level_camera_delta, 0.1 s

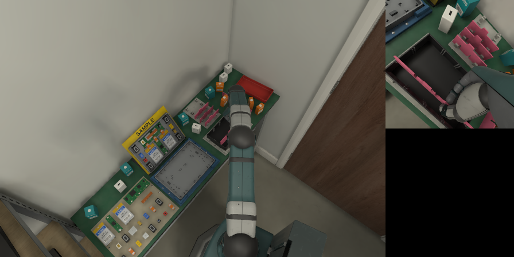R 164 1270 721, 46 80 -39, -61 60 51, 0, tips 16 41 123, 19 51 108, 6 43 71. Base. Camera 2134, -4 87 49, 100 5 0

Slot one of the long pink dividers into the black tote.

R501507498500500500500t501506498i500499500m500500500 B500500500
